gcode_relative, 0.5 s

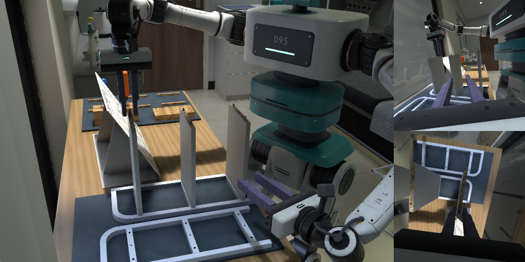R 545 -191 291, 0 0 -100, 88 -47 0, 18. L 456 169 198, -17 -99 0, -99 17 1, 40. Base. Camera 1042 621 675, -61 -67 -43, -74 68 0

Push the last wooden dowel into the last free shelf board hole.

T1 G91 G1 X0.6 Y0.4 Z9.8
T2 G91 G1 X-5.6 Y8.1 Z8.2 A7.4 B-3.0 C-0.2 S39.9
